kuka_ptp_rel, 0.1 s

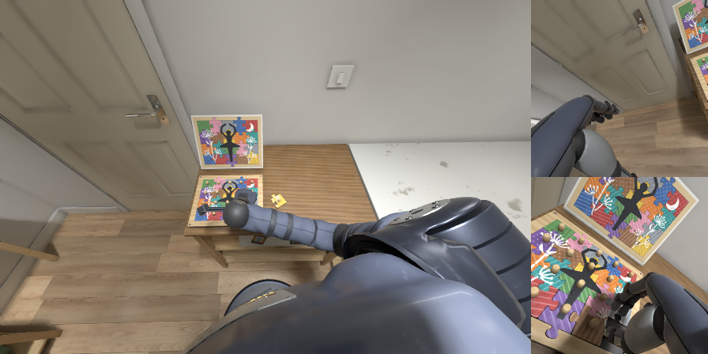R joints 13 16 -51 111 -19 -99 76, 439 -91 63, 4 -1 -100, 88 -48 4, 22, tips 15 28 125, 23 66 126, 6 65 125, -10 40 66, -21 39 59. L joints 48 117 -36 143 89 -55 42, 351 357 385, 0 0 -100, -100 0 0, 96, tips 15 12 123, 21 -106 124, 4 -106 125, -13 -107 122, -28 -104 102. Torso joints 796. Base. Head -26 54. Camera 116 -30 698, 53 -26 -81, -44 -90 0

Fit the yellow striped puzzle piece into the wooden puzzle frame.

R: PTP_REL {A1 -1.15, A2 5.37, A3 2.06, A4 2.94, A5 4.42, A6 4.13, A7 -3.28}
R: GRIP(22.2)
L: PTP_REL {A1 0.13, A2 0.17, A3 -0.25, A4 -0.06, A5 0.12, A6 0.19, A7 -0.24}
